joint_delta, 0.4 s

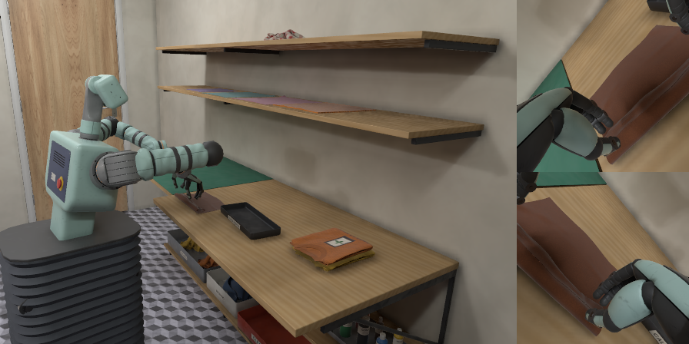R joints 102 31 -88 105 89 -101 140, 491 22 864, -7 1 -100, 99 -14 -7, 15, tips 13 26 104, 18 53 105, 3 53 105. L joints 90 72 -85 121 74 -72 94, 514 184 866, -7 1 -100, -99 14 7, 14, tips 13 -26 104, 18 -52 106, 3 -53 105. Torso joints 182. Base. Camera -349 -1397 1431, 63 73 -27, 77 -64 3

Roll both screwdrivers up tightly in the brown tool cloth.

R503500501501505499501501t500500500i500500500m500499500 L501501500501502499499501t500500500i500500500m500500500 B500500500
